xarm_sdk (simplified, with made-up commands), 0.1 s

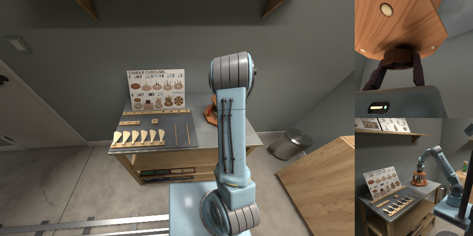R 645 -145 192, 39 -17 -90, 37 93 -1, 57. Base. Camera 19 181 660, 68 -3 -73, -5 -100 0
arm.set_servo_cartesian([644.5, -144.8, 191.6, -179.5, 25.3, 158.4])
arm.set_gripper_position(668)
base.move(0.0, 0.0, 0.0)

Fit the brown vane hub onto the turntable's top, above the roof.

arm.set_gripper_position(845)
